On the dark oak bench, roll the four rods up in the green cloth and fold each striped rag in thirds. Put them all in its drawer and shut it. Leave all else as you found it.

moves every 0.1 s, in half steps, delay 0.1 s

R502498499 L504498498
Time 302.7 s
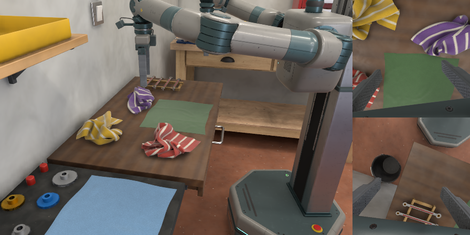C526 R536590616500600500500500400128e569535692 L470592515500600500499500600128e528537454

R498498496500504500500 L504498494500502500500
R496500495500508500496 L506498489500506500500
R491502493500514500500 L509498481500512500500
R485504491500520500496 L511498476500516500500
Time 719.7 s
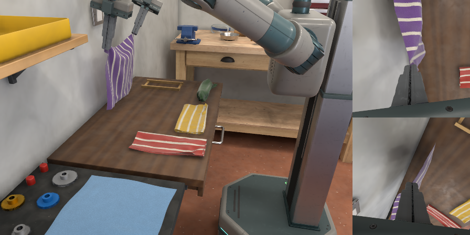C526 R452560576463581454591542502001e553492644 L437560505475596512594527481002e514505436

R473512507505504507500e476524495 L473512507501500508500
R463516511508504508500e473526492 L463516509502500510500
R458520513508504510500e474520485 L457520512503500512500
R458522513508504510500e474516480 L458520509503500512500
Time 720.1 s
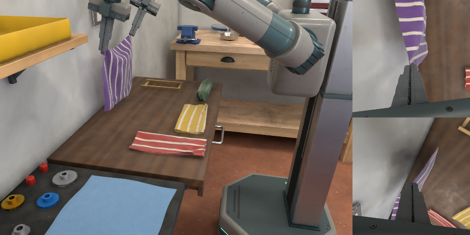C526 R447562577460581457589545501001e550495643 L432562506471595513593531481002e513507438

R467526509508504510500e475516482 L466524506503500512500
R477526507508504508500e478518490 L476526506
R493530503508504503500e483520496 L494530502
R511534500507502501500 L511534500
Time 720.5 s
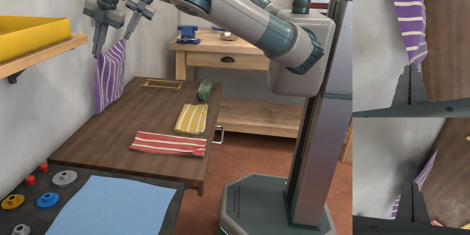C526 R442566578456581462587548502001e548496641 L427566507466593514591536482002e511509438

R526540495506502500500e494512507 L526540495501500502500
R538542493506500500500e498510512 L538544493
R544544490e500508511 L544546492
R546546491506500498500e501510513 L548546491
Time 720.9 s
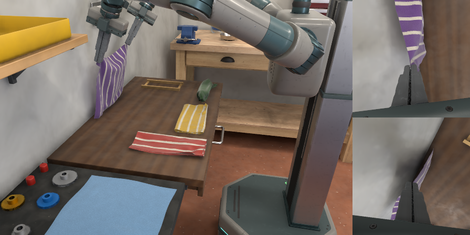C526 R445574577455583466587548503001e548498643 L430574506465592515591538482002e513511433

R548548491506498498500e499512513 L549548492
R551550492506496498500e498512512 L550548490501500502500
R554550490506494498500e497516514 L553550491
R554550490505494496500e496520517 L554550488501500502500
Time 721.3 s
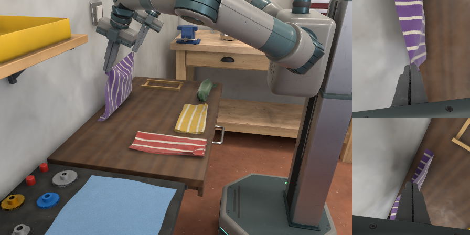C526 R452581576456584467588548505001e549498644 L437581505464592515591538482002e514513428

R556550489505494496500e493526520 L556548489501500502500
R556550489505492496500e493530520 L556550489501500502500
R555550488506492498500e495522513 L556550489501500502500
R554550488506494498500e494516507 L554548490501500502500
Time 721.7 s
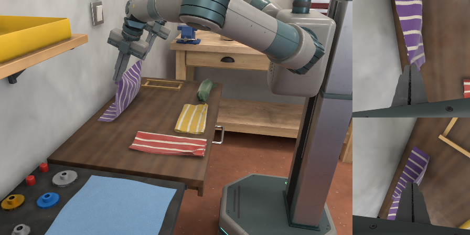C526 R461589574459586468588546509001e549500647 L445590503463592515590539482002e517515422

R554548488503494497500e492518508 L554546490500500504500
R553548491503496497500e493524514 L552548489
R553548491503496497500e492524512 L553548491
R553548491503496497500e491528515 L553548491501500502500
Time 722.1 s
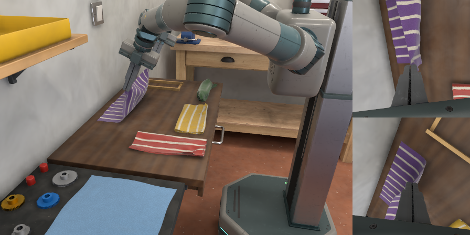C526 R469598572461587469589544514001e549503649 L454598501461591515589541483002e519518417

R552548489e488538518 L553546491502500504500
R552548489501496497500e488546523 L552546489
R550546490502496499500e487552527 L551544492502500504500
R550544490502496499500e488558529 L549544492e501546476
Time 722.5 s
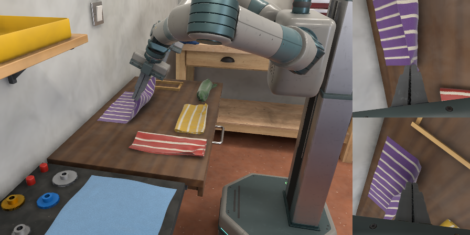C526 R478607570464588470589542516001e547509653 L463607499459590516589543483002e521523412

R548540491e488562529 L546542491501500502500
R546538491502496499500e490564528 L544540490501500502500
R543536493e492562527 L544536490500500504500
R543536493500496500500e491556521 L544536492
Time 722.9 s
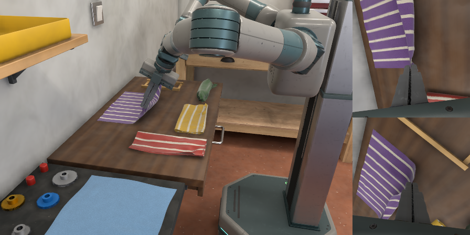C526 R486614569464589470589542519001e546519658 L471614497458589516588545483002e522530408

R542536491501496502500e491558521 L543534493
R542534491501496502500e493560520 L543534493
R540534492501496502500e494556516 L540534492
R540532492501496502500e494560516 L538532493501500502500
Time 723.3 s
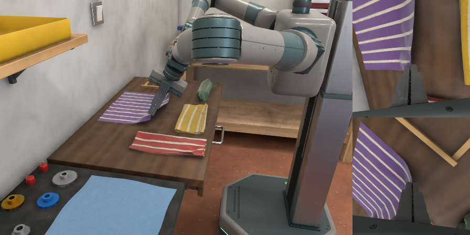C526 R492620567464588470588542521001e545526660 L477620496457589516587546483002e522533407

R536528493e495560515 L536528493
R534526494501498502500e496552510 L534526494
R529522497e497544508 L528520495
R522516495501498502500e498538510 L523516497
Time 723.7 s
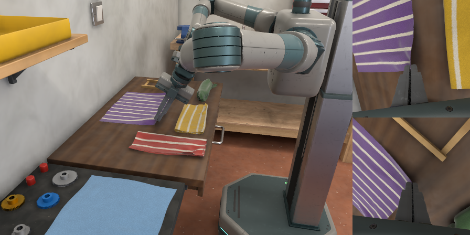C526 R498625566464588470587543522001e544537663 L483626495456588516587546483002e522537405

R514510498e499530507 L514510498
hold
hold
hold
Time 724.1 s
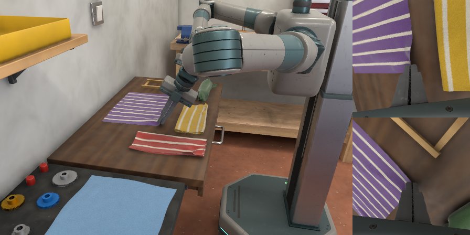C526 R500627566464588470587544523001e544540664 L485627494456588516587546483002e522538404

hold
R508498499 L508498499
R514500498e501518502 L512498497
R520500496e501526508 L519498494499500498500
R524500496e502532506 L521498493498500496500
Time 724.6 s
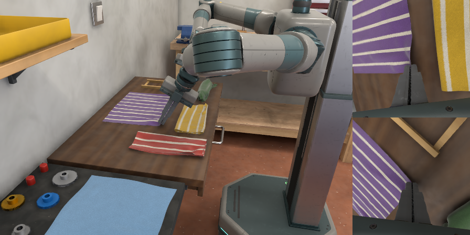C526 R501627565464588470587544523001e544542665 L486628494456588516587546483002e523538404

R522498495e500528506 L522498495500500494500
R521500498502498499500e500530504 L522500495498500490510e504508494
R512498497504494500500 L520496496496500486506
R508500499508490503500 L518498497496502480500
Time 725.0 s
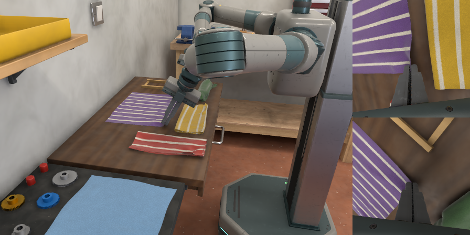C526 R504627565464588470587543523001e544546665 L489628493459590516588543483012e524538403

R504498498514484507500 L514496498493502473508
R503498501519480509500 L513494499493502468514
R503498501520478511500 L511492500493500468500
R501498502517480510500 L511492500495500472500
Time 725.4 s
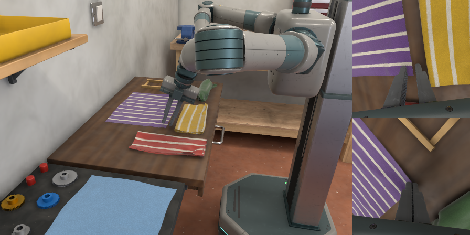C526 R505627565464589473583544533001e543545663 L491627492472595513593530481019e523536404

R503498501511486506500 L507494501497500482500
hold
hold
hold
